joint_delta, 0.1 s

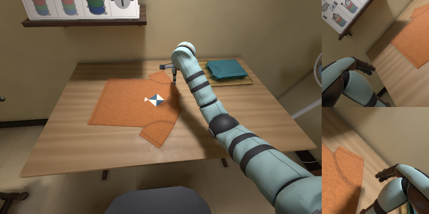R joints 63 12 -10 74 37 -106 62, 682 -128 875, 2 -1 -100, 99 -12 2, 81, tips 13 -10 103, 18 89 104, 3 90 105. L joints -30 87 66 130 116 -92 60, 374 401 1038, 0 0 -100, -100 0 0, 81, tips 13 10 103, 18 -89 104, 3 -89 105. Torso joints 184. Base. Head -5 42. Camera 179 -6 1292, 59 -7 -81, -9 -100 2

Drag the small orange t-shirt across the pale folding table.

R499498505496506492501500t500500500i500500500m500500500 L500500499500499501500500 B500500500
